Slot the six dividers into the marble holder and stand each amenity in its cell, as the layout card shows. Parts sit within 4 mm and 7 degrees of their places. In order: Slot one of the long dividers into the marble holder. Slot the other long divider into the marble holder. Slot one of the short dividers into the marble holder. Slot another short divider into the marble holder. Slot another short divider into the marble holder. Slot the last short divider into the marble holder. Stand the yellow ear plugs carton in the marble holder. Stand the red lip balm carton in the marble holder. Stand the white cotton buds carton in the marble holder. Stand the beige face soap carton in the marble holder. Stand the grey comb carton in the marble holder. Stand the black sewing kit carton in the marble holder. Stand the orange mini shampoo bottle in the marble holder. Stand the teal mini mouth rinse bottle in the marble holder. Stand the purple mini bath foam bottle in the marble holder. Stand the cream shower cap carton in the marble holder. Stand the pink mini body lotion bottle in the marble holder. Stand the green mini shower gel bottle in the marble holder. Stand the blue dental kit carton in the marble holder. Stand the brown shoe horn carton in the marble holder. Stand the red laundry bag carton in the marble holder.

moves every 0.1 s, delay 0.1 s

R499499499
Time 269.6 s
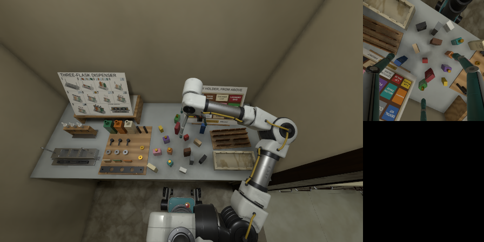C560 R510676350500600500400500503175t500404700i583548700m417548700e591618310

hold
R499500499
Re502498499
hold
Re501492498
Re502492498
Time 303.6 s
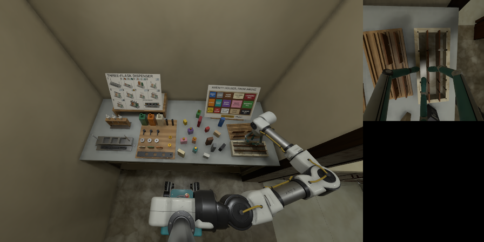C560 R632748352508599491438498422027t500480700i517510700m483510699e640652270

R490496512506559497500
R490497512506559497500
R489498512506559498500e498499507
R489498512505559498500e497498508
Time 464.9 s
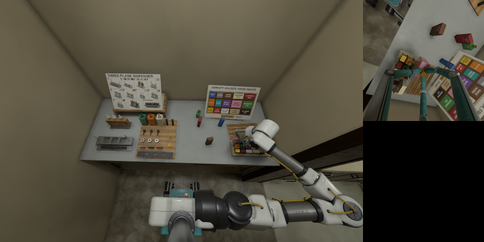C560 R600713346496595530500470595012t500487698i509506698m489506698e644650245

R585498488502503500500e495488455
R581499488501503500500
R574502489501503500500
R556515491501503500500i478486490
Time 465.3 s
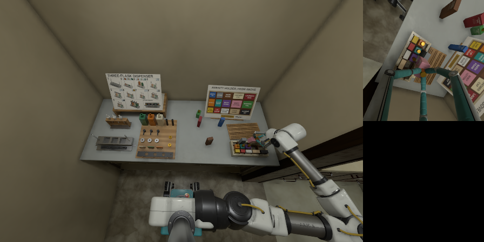C560 R628713342496595531503469595012t500487698i509506698m489506698e642645229

R536531493
R517546496
R506554498
R501547499501501500500
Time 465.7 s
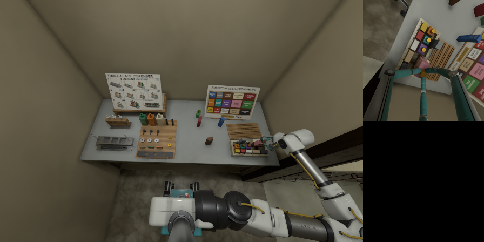C560 R641724341496595532505468595012t500487698i509506699m489506698e641644226

R498535499
R498518498
R498507498
hold
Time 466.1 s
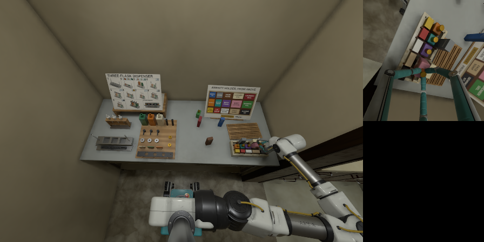C560 R641736341496594533506468594012t500487698i509506699m489506698e641644227

hold
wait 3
R499499501496500501500
R499499503493499502500t500519493m523484489
R498500503493499502500
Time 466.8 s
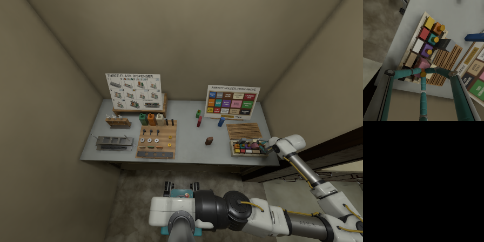C560 R641736341496595532506468595012t500487698i509506699m489506698e642644228

R498501501
R499501498
R500501497
R501501497
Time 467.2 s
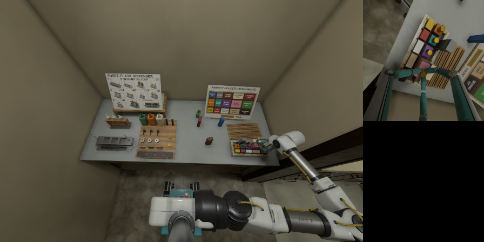C560 R641737341494596526506474596012t500487698i509506699m489506698e642646232

R501501497
R500501497
R499502499498500499500
R497503502497500498500
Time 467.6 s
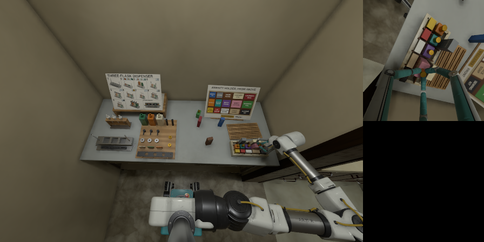C560 R641738340494596526506474596012t500487698i509506699m489506698e642646232

R495504504496500497500
R494506505496500496500
R494508504496500496500
R495512503497500497500
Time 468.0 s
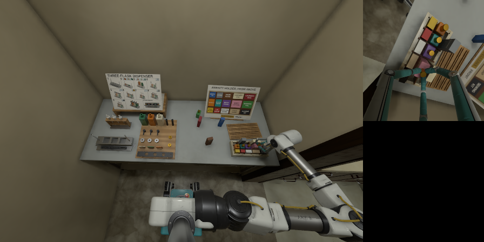C560 R641740341497597522505478597012t500487698i509506699m489506698e643647235

R497516501
R498517500499500499500
R499514499
R499509499i478486490m522483489
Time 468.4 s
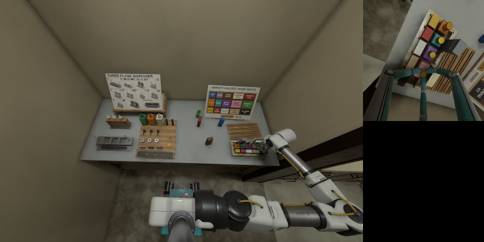C560 R640745342499598519505481598012t500487698i509506699m489506698e643649239

hold
hold
hold
Rt500514495i484489493m517487492
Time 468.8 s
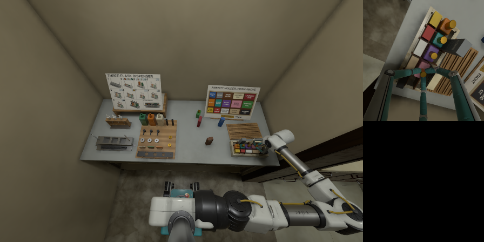C560 R640747342499598519505481598013t500486698i510505699m488506698e643649240

Rt500505499i494496498m506496498
Rt500499500i501500500m499500500
Rt500499500i501501500m499500500
Rt500498500i501501500m499501500
Rt500498500i501501500m498501500
Rt500494500i506503500m495503500
Rt500493500i508504500m494503500
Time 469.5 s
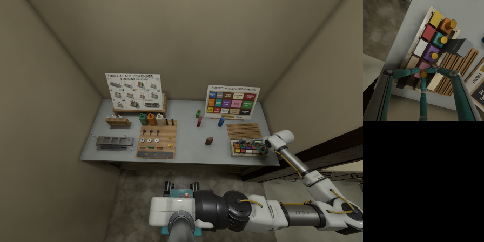C560 R640748342499598519505481598018t500484699i512507699m486508699e643649240

Rm496503500
Ri503502500
R498496499t500500501m499501501
R497485500
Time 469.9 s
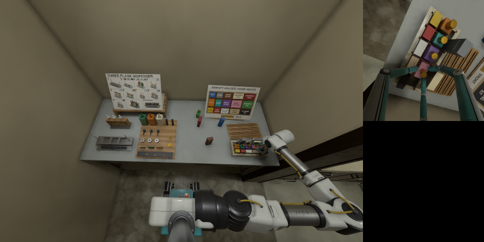C560 R640748342499598519505481598033t500477699i520511699m481511699e643649240

R494472503
R482458512500498500500
R469451523499496499500
R453455535498490498500
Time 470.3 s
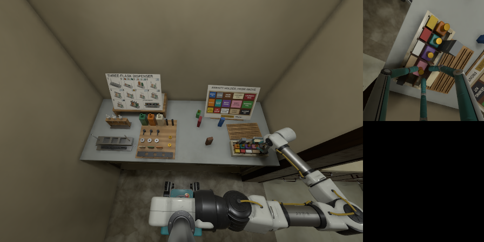C560 R638741343499598519504481598034t500477700i520512699m480512700e643649239

R442465544497484497500
R436476549497479496500
R433485552497475495500e489521571
R432491552497472495500e483517575
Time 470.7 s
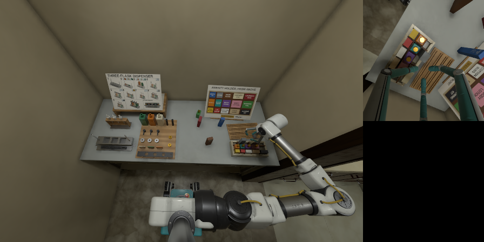C560 R622728356499599517489483598034t500477700i520512699m480512700e643654255

R432495552496470495500
R432497552496469496500
R431498552496468496500
R431498552496468496500
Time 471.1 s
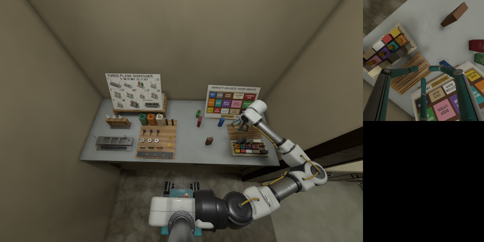C560 R599726373500599512456489589034t500477700i520512699m480512700e636660280

R431498552497467496500
R431498552497468497500
R431499552497468498500e441500565
R431500552497470498500e436497560
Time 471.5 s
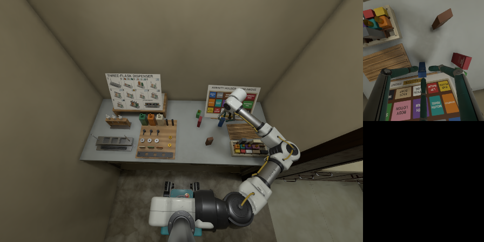C560 R577726391500600507426495567034t500477700i520512699m480512700e620663305

R432503552497471498500e429496557
R433509551497473499500e423497552
R435516549498476499500
R441528544499481499500
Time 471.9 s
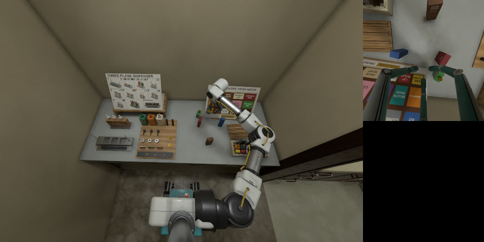C560 R555728408500600502408499539034t500477700i520512699m480512700e597662325

R451539536500486499500
R467542523
R483537512
R495523504
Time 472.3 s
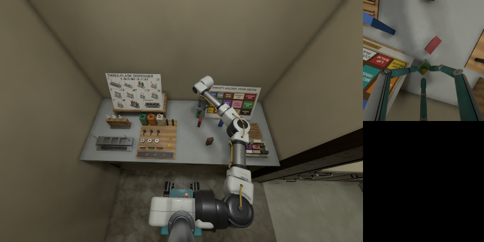C560 R539739421500600499402500521034t500477700i520512699m480512700e572665335

R499511500
hold
hold
hold
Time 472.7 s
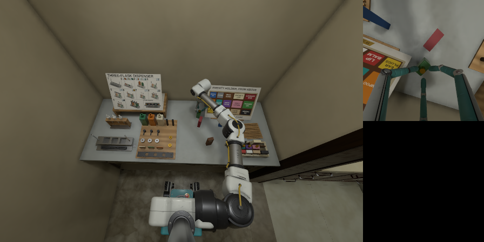C560 R538745422500600500402500520034t500477700i520512699m480512700e570668335

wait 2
R500501500500498500500t500505500i496498500m505497500
R501504501500496501500
R501511500t500505500i496498501m505497500
R500516499t500505500i496498500m505497500
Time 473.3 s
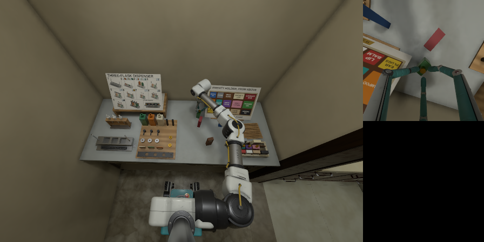C560 R538746423500600500402500519026t500481700i517510699m484510700e569668335

R500515498t500505500i496497500m505497500
R499510499t500505500i495497500m505497500
Rt500501500i496497500m505497500
Rt500505499i495497498m506497498
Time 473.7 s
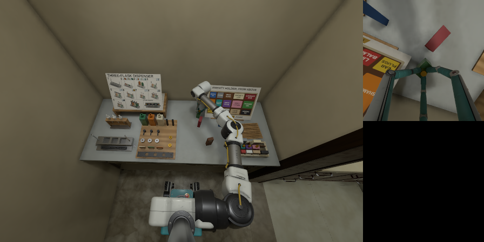C560 R538751423499600500401499517015t500486700i513507700m488507700e568670335

Rt500513495i485492493m515492493
Rt500520492i476487489m523487488
Rt500521491i474485487m525485487
hold
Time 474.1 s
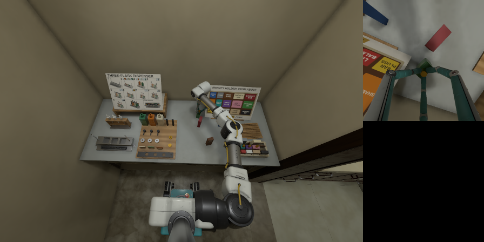C560 R538751423499600500401499517012t500488699i512507699m490506699e568670335

hold
Rt500519493i475485488
R499499498
R500499498
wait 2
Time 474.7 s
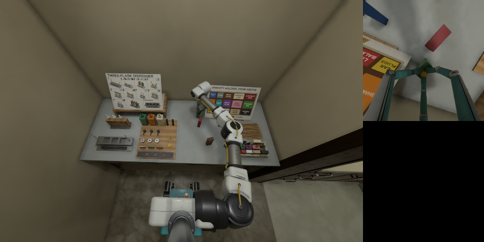C560 R538751423499600500401499517011t500488699i511507699m490506699e568670335

R499499498
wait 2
R499488498
R500475497
R502454496e511477502
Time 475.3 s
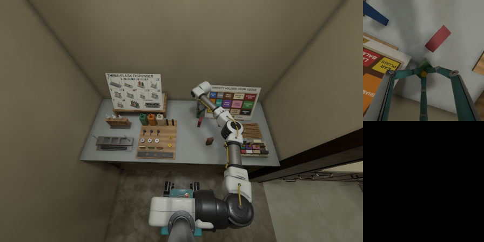C560 R538750422499600500401499517011t500488699i511507699m490506699e568670335

R505438492
R511428485500501499500
R518426477499504499500
R528432466499508499500
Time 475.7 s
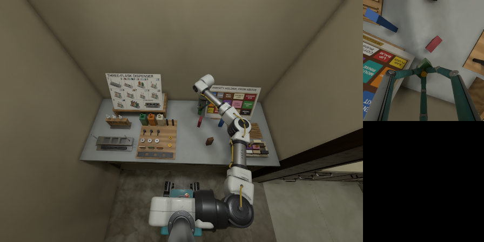C560 R541731420500600501402500518011t500489699i511507699m490506699e575662334

R537441457499511500500
R545456448499513500500e565485469
R551468443499515500500
R554482439498517499500
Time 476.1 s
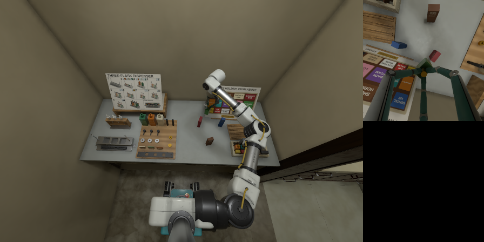C560 R553712406500600501404500530011t500489699i511507699m490506699e594656327

R555490438498518499500
R557496439498519499500
R559498441498520500500
R562499444498521500500
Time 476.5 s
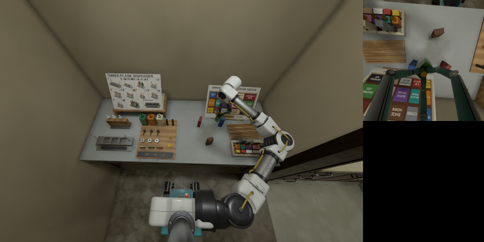C560 R572709387502600500413501548011t500489699i511507699m490506699e615655312

R564499447497521500500
R566499450498521499500e538495442
R568499453498521499500
R570498457498521499500
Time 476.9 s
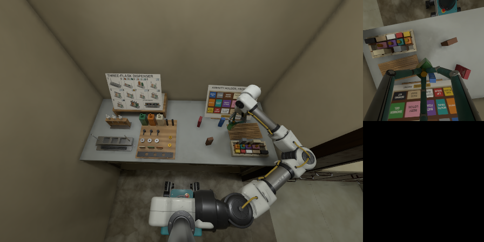C560 R593709370501600498427502568011t500489699i511507699m490506699e630655293

R572498460498521500500
R574498463498520500500
R575499466498520500500
R576498468499519499500
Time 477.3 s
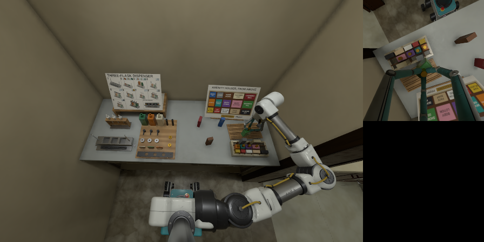C560 R617709357500600496445504583011t500489699i511507699m490506699e638653274

R576499469499518499500
R576502470499517499500
R572508471499516499500
R557526477499514499500t500518493i474484487m525484487
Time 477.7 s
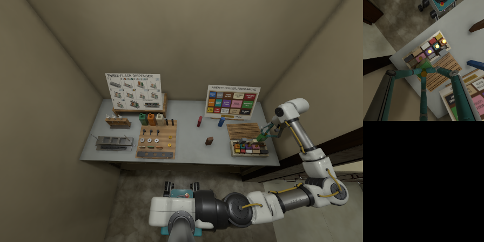C560 R643710347499600495464505593011t500489699i511507699m490506699e642652261

R540545483499512499500
R522557490499508499500
R509558495500505499500
R502547497
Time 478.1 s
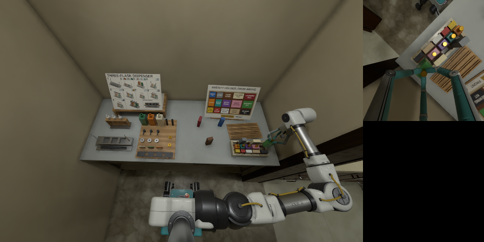C560 R656725342499600493476506597011t500488699i511507699m490506699e642653256

R499532498
R499517498
hold
R498500499
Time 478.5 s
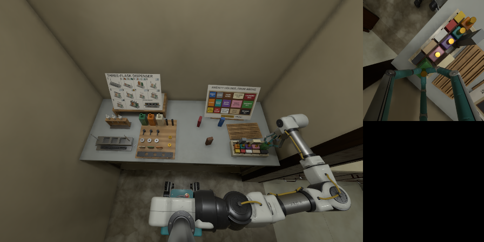C560 R657736342499600494477506597011t500488699i511507699m490506699e642655255

hold
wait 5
R498498500
hold
hold
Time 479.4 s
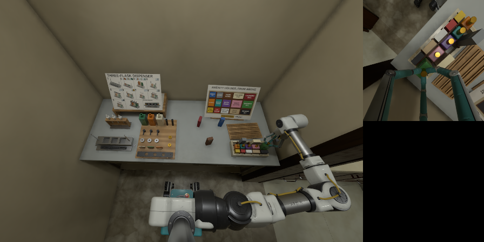C560 R656736342499600494477506597011t500488699i511507699m490506699e642655255

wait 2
R499500499
R498501500499499501500
R498502501e500498507
R498502501e499498507
